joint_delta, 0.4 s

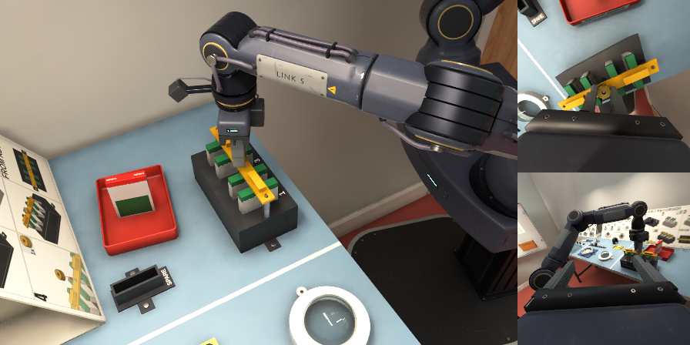R joints 18 -50 -10 139 57 79 91, 223 -141 1185, 55 82 -15, 81 -57 -13, 110. L joints -2 56 43 61 -51 89 -153, 567 42 982, 0 0 -100, -27 -96 0, 23. Torso joints 479. Camera 653 658 1603, -13 -67 -73, -97 22 -3

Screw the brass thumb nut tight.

L500502502498498502471511
